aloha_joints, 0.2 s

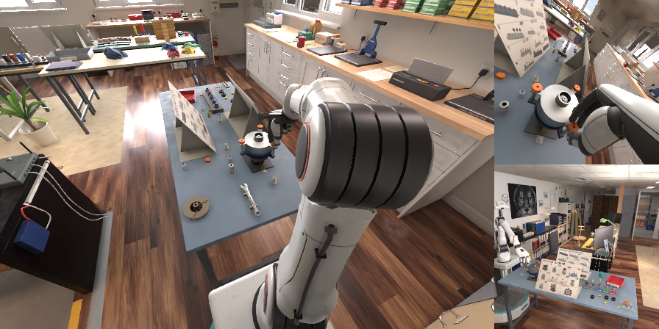R joints 29 3 111 6 36 -34, 586 -236 168, -1 -1 -100, 96 -26 0, 17, tips 21 47 176, 33 86 177, 9 85 178, -14 57 91, -30 56 82. Torso joints 460. Base. Head -22 45. Camera 17 125 689, 66 -27 -71, -37 -93 0
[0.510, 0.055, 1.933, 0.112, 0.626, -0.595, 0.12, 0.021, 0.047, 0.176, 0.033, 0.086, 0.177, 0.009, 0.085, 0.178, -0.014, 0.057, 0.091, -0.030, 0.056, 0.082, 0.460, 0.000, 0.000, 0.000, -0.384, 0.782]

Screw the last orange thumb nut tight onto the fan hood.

[0.484, 0.044, 1.945, -0.014, 0.600, -0.379, 0.01, 0.024, 0.073, 0.167, 0.032, 0.075, 0.174, 0.008, 0.072, 0.172, -0.014, 0.057, 0.087, -0.029, 0.057, 0.078, 0.460, 0.000, 0.000, 0.000, -0.384, 0.782]
